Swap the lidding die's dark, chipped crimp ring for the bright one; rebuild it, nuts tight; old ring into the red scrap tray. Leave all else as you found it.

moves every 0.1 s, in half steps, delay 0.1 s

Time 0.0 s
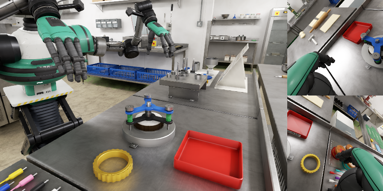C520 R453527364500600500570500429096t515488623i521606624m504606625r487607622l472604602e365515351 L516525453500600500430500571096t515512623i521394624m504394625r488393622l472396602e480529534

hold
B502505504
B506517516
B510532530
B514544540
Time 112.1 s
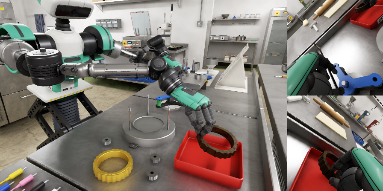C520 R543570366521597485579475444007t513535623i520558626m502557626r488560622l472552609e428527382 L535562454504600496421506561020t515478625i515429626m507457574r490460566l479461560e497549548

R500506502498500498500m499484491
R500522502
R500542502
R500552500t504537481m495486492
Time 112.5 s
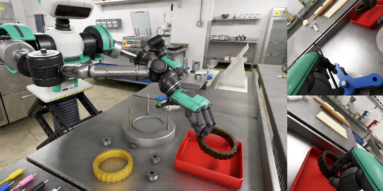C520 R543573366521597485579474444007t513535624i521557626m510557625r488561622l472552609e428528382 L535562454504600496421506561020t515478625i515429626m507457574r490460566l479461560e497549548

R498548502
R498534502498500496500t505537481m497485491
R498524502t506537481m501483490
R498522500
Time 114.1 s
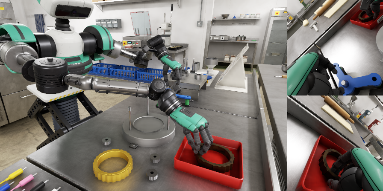C520 R543587366521596484579474444012t514530624i521558625m508557624r488562621l472554609e429534385 L535562454504600496421506561020t515478625i515429626m507457574r490460566l479461560e497549548

R500468500t501489500i500515500m500513501r500514500l500520500e495496493
R494444499t501488500i500516500m498514500r500514500e490484483
R486426500m499511500l500513500
R457434497r500503500l501508500
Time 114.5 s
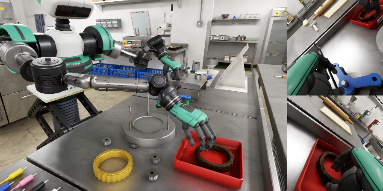C520 R543582366521596484579474444037t515520624i521573625m507571625r488576621l472573610e428533383 L535562454504600496421506561020t515478625i515429626m507457574r490460566l479461560e497549548

R421466494m498503500r499500500
R398488489
R394498489
R392502492m499500500
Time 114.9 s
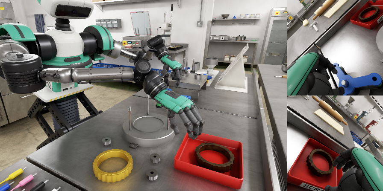C520 R532572365522596484579473444047t515516624i521578625m505578625r488579621l472580610e414529370 L535562454504600496421506561020t515478625i515429626m507457574r490460566l479461560e497549549

R392502492
R392502490
R392504490
R392504492
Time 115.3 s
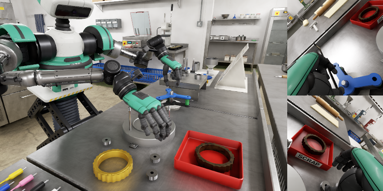C520 R506572363522596484578473444047t515515624i521578625m504578625r487579621l473581610e394529360 L535562454504600496421506561020t515478625i515429626m507457574r490460566l479461560e497549549

R392504492
R392504492
R394502491
R414502493500500500500
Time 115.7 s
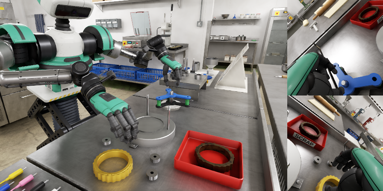C520 R484573361522596485578473444047t515515624i521578625m504578625r487579621l473581610e371528356 L535562454504600496421506561020t515478625i515429626m507457574r490460566l479461560e497549549

R439502496
R467502498
R488500498
R498500498500500502500
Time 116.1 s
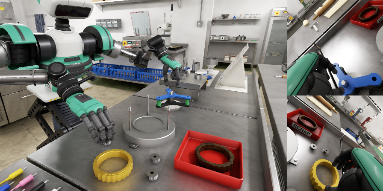C520 R470573360522596484578473444047t515515624i521578625m504578625r487579621l473581610e357526358 L535562454504600496421506561020t515478625i515429626m507457574r490460566l479461560e497549549

hold
R500500500t500501500i500499500m500499500r500499500l500501500
R500504500t500505500i500495500m500495500r500495500l500497500
R498510500
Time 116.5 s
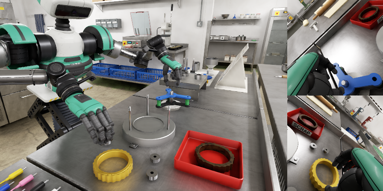C520 R470573360521596485579474444047t515516624i521578625m504577625r487579621l473581610e357526358 L535562454504600496421506561020t515478625i515429626m507457574r490460566l479461560e497549548

R498528500t500505500i500495500m500495500r500495500
R498546500t500504500i500495500m500495500r500495500l500497500
R500552500500500502500t500504500i500495500m500495500r500495500
R500546500t500504500i500495500m500495500r500496500l500497500
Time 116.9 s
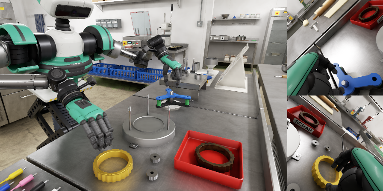C520 R469577360521596485579474444036t515521624i521572625m504572625r487573621l472578610e357528358 L535562454504600496421506561020t515478625i515429626m507457574r490460566l479461560e497549548

R500538500t500504500i500495500m500495500r500495500l500497500
R498530502t500504500i500495500m500495500r500496500l500497500
R500518500t500505500i500494500m500495500r500496500l500496500
R500508500t500505500i500494500m500495500r500496500l500496500
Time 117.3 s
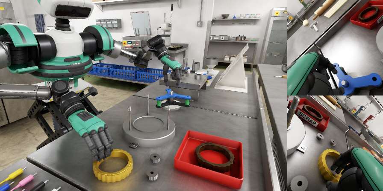C520 R469587360520597485579475444024t515526625i521565626m504565625r487566621l472573610e358530358 L535562454504600496421506561020t515478625i515429626m507457574r490460566l479461560e497549548

Rt500505500i500494500m500495500r500501500l500495500
R498502500t500505500i500494500m500495500l500495500
Rt499505500i500499500m500495500l500494500
Rt499505500i500500499m500499500l500494500
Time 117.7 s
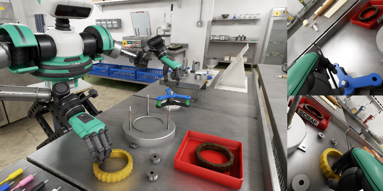C520 R469589360521597485579474444012t516532625i521559626m504559625r487566621l472567610e359531358 L535562454504600496421506561020t515478625i515429626m507457574r490460566l479461560e497549548

R500500500t500510497i500491497m500497499r500499500l500492499
Rt503524489i499482493m500493496r501497499l500490499
Rt503529486i499480492m501491495r501496499
R500500500m501491496l501495500
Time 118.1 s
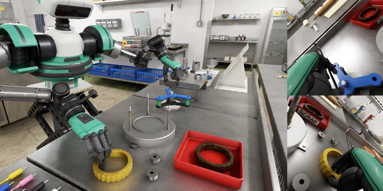C520 R469589360520597485579475444008t515535624i521558626m504557625r487566621l472558609e359531358 L535562454504600496421506561020t515478625i515429626m507457574r490460566l479461560e497549548

Ri498481492
Rt503531485i496479491
Rt503535482i496477490m500489495r500497499
Rr500496499
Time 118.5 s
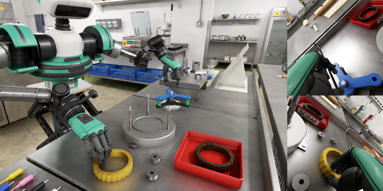C520 R469589360520597485579475444006t517536624i524557626m505557625r488565621l473553609e359531358 L535562454504600496421506561020t515478625i515429626m507457574r490460566l479461560e497549548

R500492500
R500478498t505537480i500476489m500488494
R500450502t506538479i501475488r500496499
R503426508
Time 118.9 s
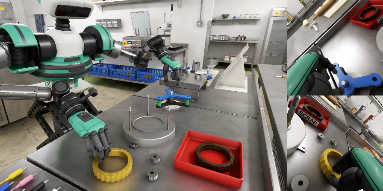C520 R469586360520597485579475444006t516537623i520558626m504557626r488565621l473553609e358531358 L535562454504600496421506561020t515478625i515429626m507457574r490460566l479461560e497549548

R508408519t504537480i499473487m501487493
R514396528500502498500
R519396538500504498500e537474493
R523400541498506498500e547474492
